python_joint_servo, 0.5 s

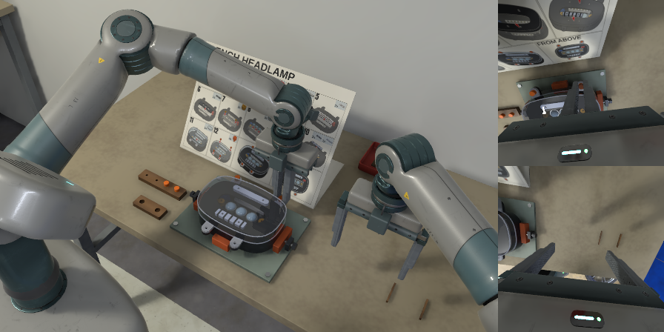R joints 107 52 -88 113 -74 100 -124, 528 -279 116, 0 1 -100, 11 -99 -1, 128. L joints 116 9 -111 91 117 -74 80, 582 -34 68, 0 -1 -100, 11 -99 1, 12. Torso joints 559. Camera -14 -396 840, 57 44 -70, 63 -78 2
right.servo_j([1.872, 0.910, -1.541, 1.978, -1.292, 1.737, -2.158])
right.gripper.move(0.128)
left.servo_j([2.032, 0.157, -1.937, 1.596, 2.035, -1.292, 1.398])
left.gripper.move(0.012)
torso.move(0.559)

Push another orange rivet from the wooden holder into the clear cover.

right.servo_j([1.874, 0.910, -1.540, 1.982, -1.290, 1.737, -2.155])
left.servo_j([2.039, 0.159, -1.936, 1.602, 2.032, -1.295, 1.403])
left.gripper.move(0.023)
